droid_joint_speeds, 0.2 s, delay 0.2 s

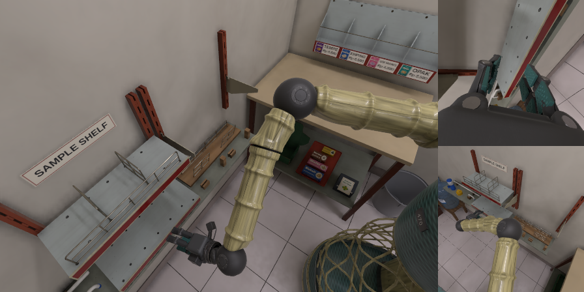R joints 102 -2 53 89 40 74 35, 867 184 136, 87 -13 -48, -47 10 -88, 50. Torso joints 627. Base. Camera 617 352 951, 22 -58 -79, -96 -29 -6

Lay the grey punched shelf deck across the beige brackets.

[-0.09, -0.12, 0.01, -0.22, 0.11, 0.14, 0.03, 0.56, 0.000, 0.000, 0.000, 0.00]
